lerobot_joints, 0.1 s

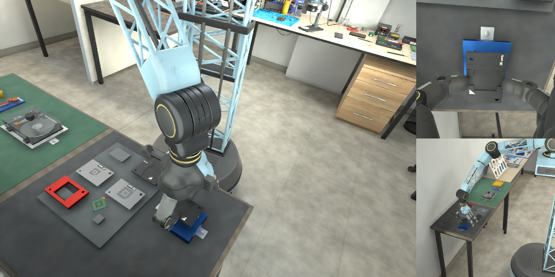R joints 8 101 48 67 98 -48 70, 743 242 60, -2 0 -100, -98 17 2, 47, tips 0 -36 160, 30 111 168, 0 34 162, -30 102 173. Torso joints 929. Camera 1052 370 572, -73 -21 -65, -36 93 11
{"j1.pos": 7.9, "j2.pos": 100.6, "j3.pos": 47.7, "j4.pos": 67.4, "j5.pos": 98.1, "j6.pos": -47.6, "j7.pos": 69.9, "grip.pos": 31, "thumb_x.pos": 0.0, "thumb_y.pos": -36.3, "thumb_z.pos": 160.0, "index_x.pos": 30.3, "index_y.pos": 111.1, "index_z.pos": 168.1, "middle_x.pos": 0.0, "middle_y.pos": 34.5, "middle_z.pos": 161.7, "ring_x.pos": -30.3, "ring_y.pos": 101.7, "ring_z.pos": 173.3, "t1.pos": 929.4}

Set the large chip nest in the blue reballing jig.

{"j1.pos": 7.3, "j2.pos": 101.6, "j3.pos": 47.6, "j4.pos": 65.9, "j5.pos": 97.6, "j6.pos": -46.9, "j7.pos": 69.8, "grip.pos": 21, "thumb_x.pos": 0.0, "thumb_y.pos": -33.6, "thumb_z.pos": 159.2, "index_x.pos": 30.3, "index_y.pos": 111.4, "index_z.pos": 168.3, "middle_x.pos": 0.0, "middle_y.pos": 30.9, "middle_z.pos": 160.4, "ring_x.pos": -30.3, "ring_y.pos": 101.4, "ring_z.pos": 173.4, "t1.pos": 929.5}
